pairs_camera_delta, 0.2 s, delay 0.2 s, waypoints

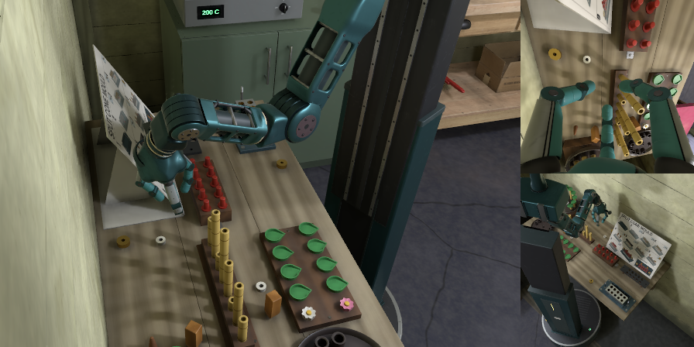R -180 48 1098, 9 65 76, 98 7 -18, 44, tips 0 -30 152, 26 15 153, -26 15 153. Base. Camera 1741, 6 -77 -64

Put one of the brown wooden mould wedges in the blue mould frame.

position x=+7 y=-11 z=+5 rotation rx=-0.7 ry=-0.3 rz=+0.3 grip=+1 thumb thumb_x=+0 thumb_y=-1 thumb_z=+1 index index_x=+0 index_y=+0 index_z=+0 middle middle_x=+0 middle_y=+0 middle_z=+0 | base forward=+62 left=+0 turn_left=+0.0
